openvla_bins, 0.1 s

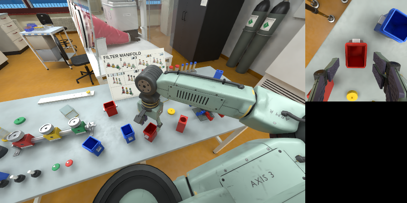R -10 105 501, 0 69 72, -83 -40 38, 69. Base. Head -17 46. Camera 548, 0 -70 -72

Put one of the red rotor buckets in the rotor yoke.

128 135 134 128 128 128 146 128 128 128 128 128
